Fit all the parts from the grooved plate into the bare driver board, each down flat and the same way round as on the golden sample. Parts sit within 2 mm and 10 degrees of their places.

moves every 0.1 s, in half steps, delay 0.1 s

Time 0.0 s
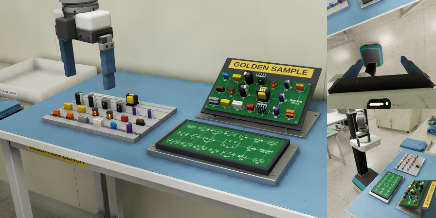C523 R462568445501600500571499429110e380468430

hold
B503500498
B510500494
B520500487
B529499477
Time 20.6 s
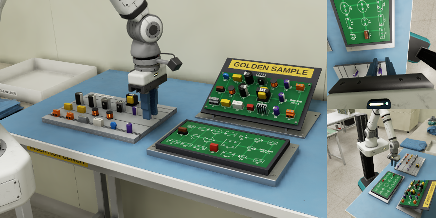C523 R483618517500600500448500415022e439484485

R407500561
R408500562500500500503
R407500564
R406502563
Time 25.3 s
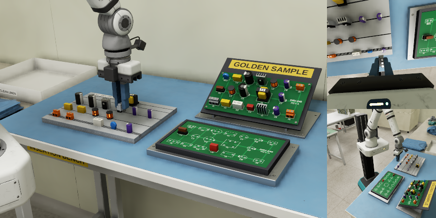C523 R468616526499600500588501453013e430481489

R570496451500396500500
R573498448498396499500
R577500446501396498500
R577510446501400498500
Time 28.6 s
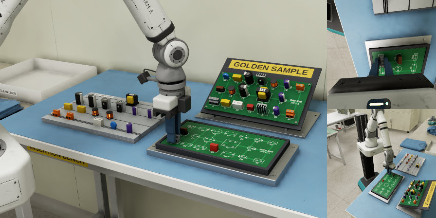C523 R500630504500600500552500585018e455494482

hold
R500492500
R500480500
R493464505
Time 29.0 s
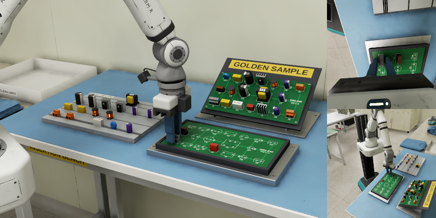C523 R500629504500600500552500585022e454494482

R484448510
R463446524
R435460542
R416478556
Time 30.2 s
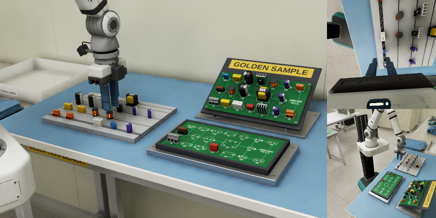C523 R456618534500600499552500585025e426481493

R407502564
R408504562
R411506562
R419512555
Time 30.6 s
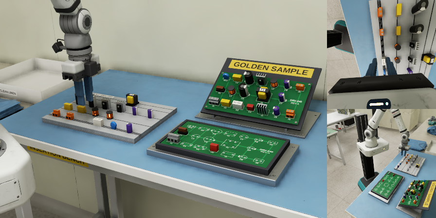C523 R436618547500600500551500586025e416482500

R432520546
R452524533
R474524520
R489520507
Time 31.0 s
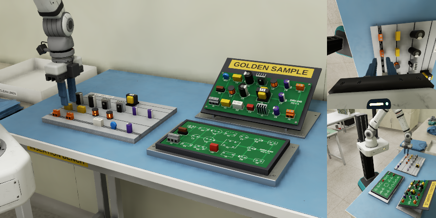C523 R423623556500600500551500586025e409485508

R499510502500500500500
hold
hold
hold
R500510500
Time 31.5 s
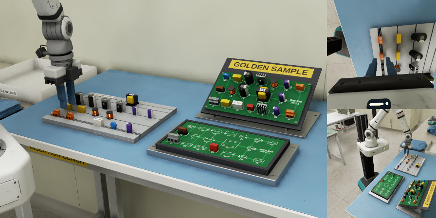C523 R422625556500600500551500586025e409486510

R500522500
R502534501
R502538501
R500532500
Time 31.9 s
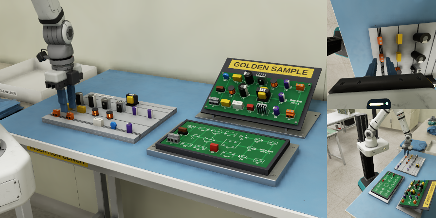C523 R422629556500600500551500586025e410489513

R498522499
R500510500
hold
hold
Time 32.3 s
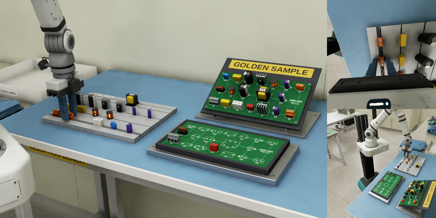C523 R422634556500600500551500586025e411492517

R498500499500500500475
hold
hold
hold
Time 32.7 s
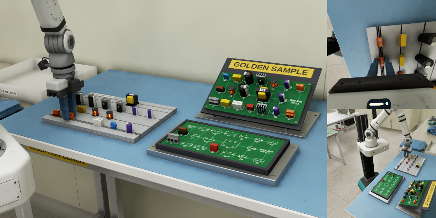C523 R422634556500600500551500586015e411492517

hold
hold
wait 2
R500486500
R501468498
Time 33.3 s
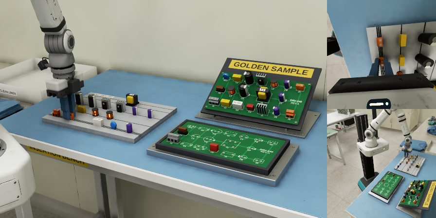C523 R422634556500600500551500586013e411492517

R505446497
R513432490
R540436473
R569450456
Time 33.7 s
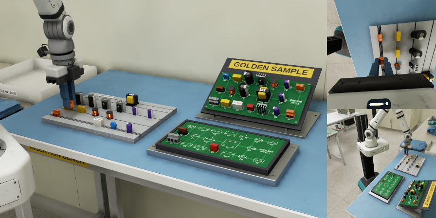C523 R425622555500600500551500586013e410486509

R589470444
R596486439
R596496439
R596498439
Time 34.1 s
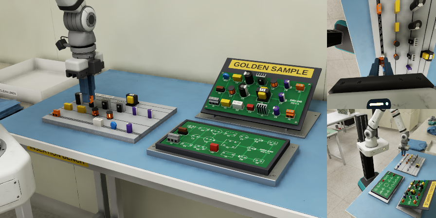C523 R443616543499600500551500586013e417481498

R597498437
R597496437
R597498437500502500500
R597498437
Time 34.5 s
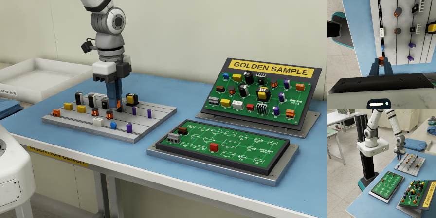C523 R464616530500600500551500586013e427481491

R597498437
R597498437
R597498437
R597498437
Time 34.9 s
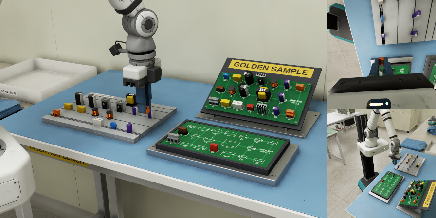C523 R485615516499600500552500585013e437483484

R597498437
R596498439
R596498439
R596498439
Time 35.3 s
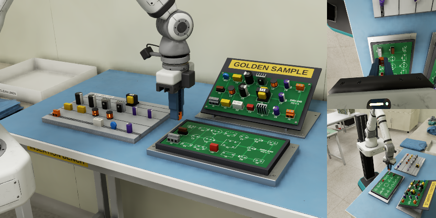C523 R505615503499600500552500585013e447487478

R597496437
R596496436
R594498437
R593500439
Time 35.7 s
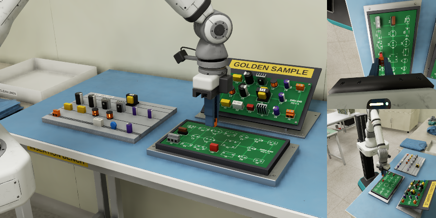C523 R526614489499600500552501585013e458493471

R592508441
R587520444
R565538458501502498500
R541548474
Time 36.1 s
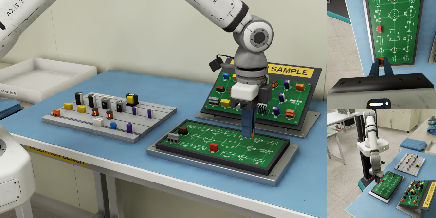C523 R545617477499600500552501585013e469504465

R519542489
R505530497
R500514500
hold
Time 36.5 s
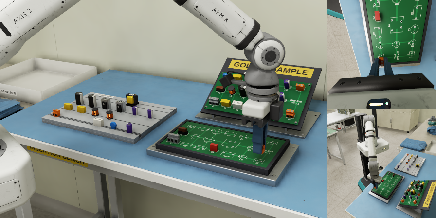C523 R549625475500600500553500585013e475511464

hold
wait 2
R500510500
R500518500
R500518500
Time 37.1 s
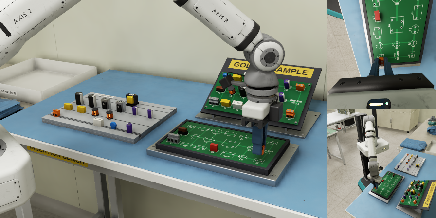C523 R549626475500600500553500585013e475512464

R502512501
R500506500
R498504499
R498502499
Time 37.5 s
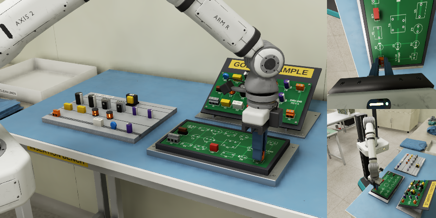C523 R549629475500600500553500585013e476514464

R500502500
R500504500
R500508500
hold
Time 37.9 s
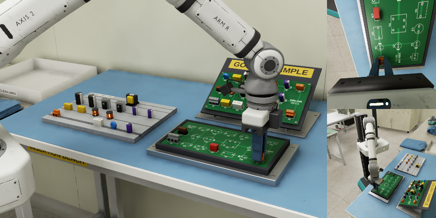C523 R549630475500600500553500585013e477514464

hold
R500502500500500500510
R500502500500500500509
hold
hold
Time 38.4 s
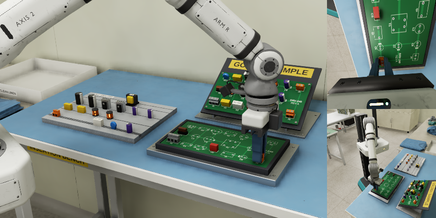C523 R549630475500600500553500585013e477514464

R500496500
R500486500
R497472500
R489454507
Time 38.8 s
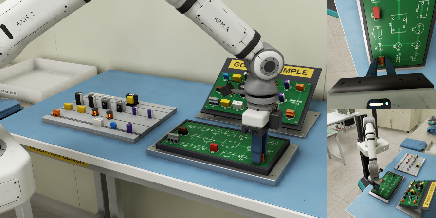C523 R549630475500600500553500585022e477514464

R476444517
R448452533
R424468546
R411484556
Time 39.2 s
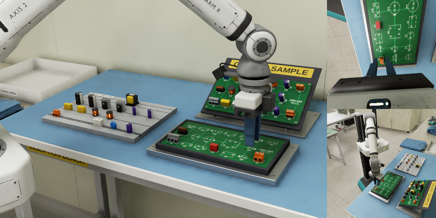C523 R543620479500600500553500585022e470505465

R408494559
R408500559
R408500559500498500500
R408500559
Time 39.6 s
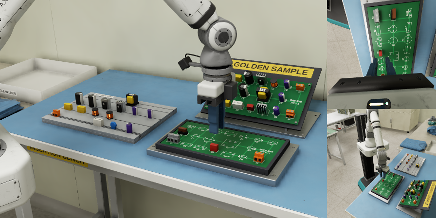C523 R524618491500600500553500585022e459495472

R407500558
R407500558
R407500561
R407500561
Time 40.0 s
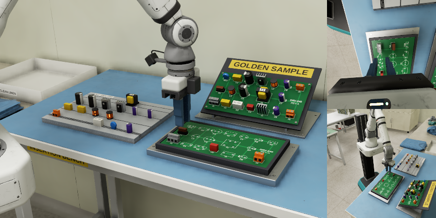C523 R504618504501600500552500585022e449488478

R408500559500500503503
R408500559
R408500559
R405500560500498500500
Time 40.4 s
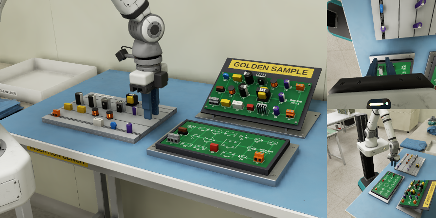C523 R484618517500600500552500585025e439484485

R405500560
R408500559
R408500559
R408500559
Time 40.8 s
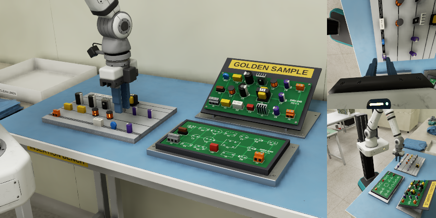C523 R464618529501600500551500586025e429482492

R407500561
R407500561
R408500559
R408500559
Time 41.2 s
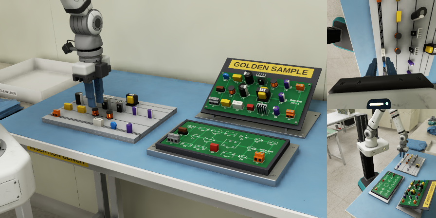C523 R444618542501600500551500586025e419481498

R407502561
R408504559
R412508558
R426514551
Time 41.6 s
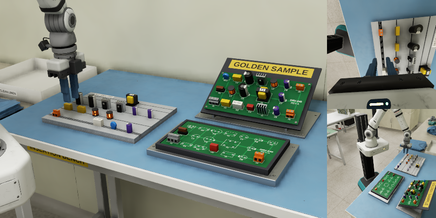C523 R424619555500600500551500586025e408483505

R443522539
R466524524
R483522512
R493514505
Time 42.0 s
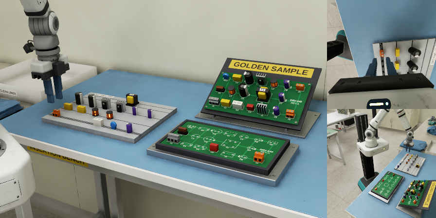C523 R411623563500600500551500586025e403487512

hold
hold
hold
R503510500
